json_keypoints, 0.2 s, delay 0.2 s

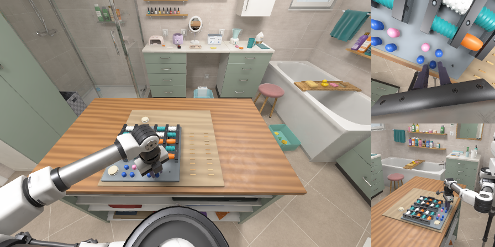R 525 65 53, 1 0 -100, 47 -88 0, 23. Base. Camera 251 -13 588, 71 -11 -70, -16 -99 0
{"arm": {"points": [524.4, 64.9, 172.9, 514.8, 84.5, 52.9, 535.4, 46.3, 52.9]}, "base": [0.0, 0.0, 0.000]}

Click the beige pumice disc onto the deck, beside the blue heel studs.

{"arm": {"points": [592.8, 78.8, 211.2, 575.7, 112.0, 91.2, 611.0, 46.6, 91.1]}}
